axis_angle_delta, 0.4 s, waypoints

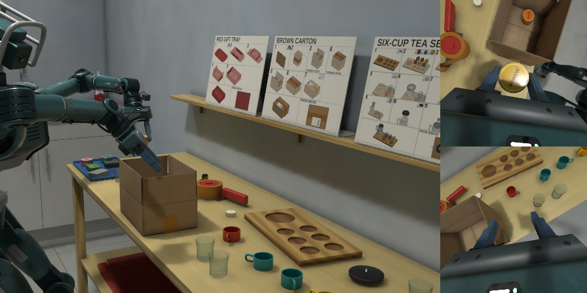R 508 -257 252, 67 0 -74, -1 -100 0, 70. L 464 153 244, 17 -43 -89, -92 -38 0, 56. Base. Camera 462 -1701 616, 16 96 -21, 99 -16 1

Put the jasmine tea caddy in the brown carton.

right position: 0.0 0.0 0.0; rotation: 0.77 0.05 0.63 0.1
left position: 3.9 -14.3 0.6; rotation: 0.09 0.03 -1.00 4.1; gripper: 5.4
